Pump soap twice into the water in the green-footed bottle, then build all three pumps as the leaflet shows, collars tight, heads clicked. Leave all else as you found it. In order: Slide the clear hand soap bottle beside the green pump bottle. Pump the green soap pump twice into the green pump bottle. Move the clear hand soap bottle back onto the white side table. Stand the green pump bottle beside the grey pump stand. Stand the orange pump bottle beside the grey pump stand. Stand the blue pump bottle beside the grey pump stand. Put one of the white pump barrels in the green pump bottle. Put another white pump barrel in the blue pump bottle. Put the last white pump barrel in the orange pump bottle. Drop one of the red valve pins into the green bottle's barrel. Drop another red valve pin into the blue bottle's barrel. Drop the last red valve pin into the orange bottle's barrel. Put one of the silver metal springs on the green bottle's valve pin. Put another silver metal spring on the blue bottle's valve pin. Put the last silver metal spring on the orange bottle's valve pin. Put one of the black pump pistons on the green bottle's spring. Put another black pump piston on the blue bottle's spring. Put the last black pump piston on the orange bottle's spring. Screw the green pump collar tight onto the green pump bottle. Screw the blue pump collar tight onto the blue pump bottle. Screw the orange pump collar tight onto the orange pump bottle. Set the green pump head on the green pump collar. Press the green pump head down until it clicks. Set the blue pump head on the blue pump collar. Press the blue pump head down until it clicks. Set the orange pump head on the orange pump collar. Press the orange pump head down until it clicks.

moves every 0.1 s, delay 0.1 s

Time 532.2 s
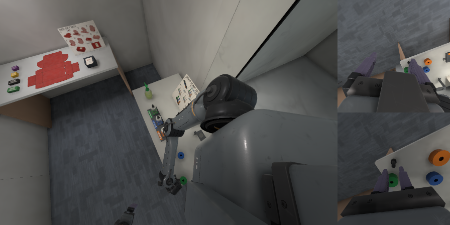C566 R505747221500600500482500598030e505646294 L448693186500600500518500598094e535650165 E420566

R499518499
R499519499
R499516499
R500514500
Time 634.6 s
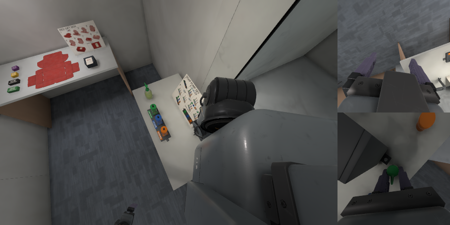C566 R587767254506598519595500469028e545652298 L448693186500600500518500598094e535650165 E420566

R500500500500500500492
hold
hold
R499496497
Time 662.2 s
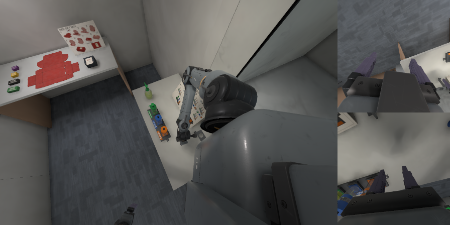C566 R523737291500600500528500404046e531622357 L448693186500600500518500598094e535650165 E420566

R531513461500502500500e501526474
R531512461500502500500e500525471
R530512461500502500500e503524469
R532513460499502500500e505524466
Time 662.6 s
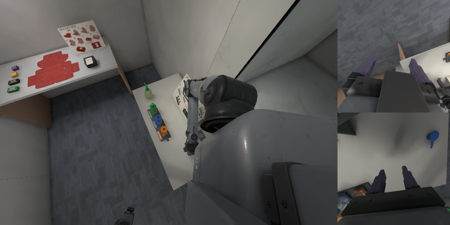C566 R537743273500600500525500403046e532633345 L448693186500600500518500598094e535650165 E420566

R531513461499502500500e506523465
R530512461500502500500e508521463
R529511464e509518463
R526510467500501500500e510514466
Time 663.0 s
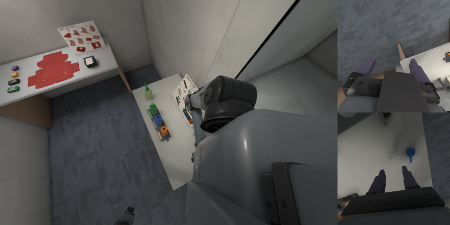C566 R551748255500600500522500402046e535644329 L448693186500600500518500598094e535650165 E420566

R520506476500502500500e508510475
R514503483
R507502492
R501502498
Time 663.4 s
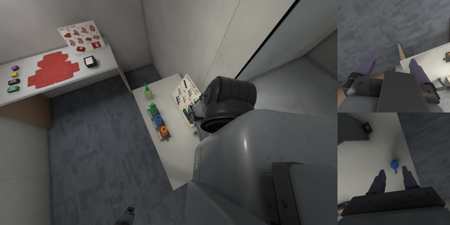C566 R560751244500600500520500402046e539649317 L448693186500600500518500598094e535650165 E420566

R499502501
hold
hold
hold
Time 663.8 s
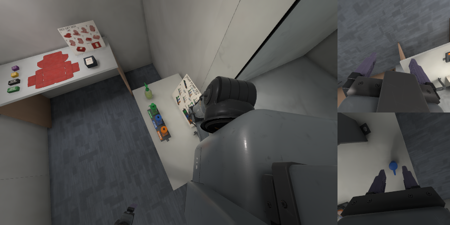C566 R561752243500600500520500402046e539649317 L448693186500600500518500598094e535650165 E420566

hold
hold
hold
R500502500
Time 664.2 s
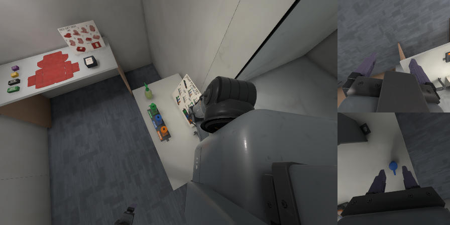C566 R560752243500600500520500402046e539649317 L448693186500600500518500598094e535650165 E420566

R500510500
R500518500
R500520500
R500518501
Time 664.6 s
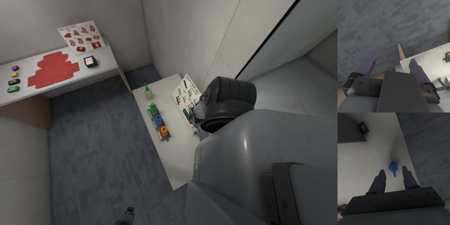C566 R560756243500600500520500402046e540650314 L448693186500600500518500598094e535650165 E420566

R500515500
R501514500500501499492
R501513500
R499512500500500500492
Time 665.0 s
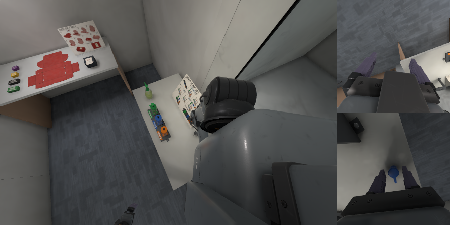C566 R561764243500600500519500402046e542650310 L448693186500600500518500598094e535650165 E420566

hold
R500502500500500500497
R501500500
R501500500500500500492
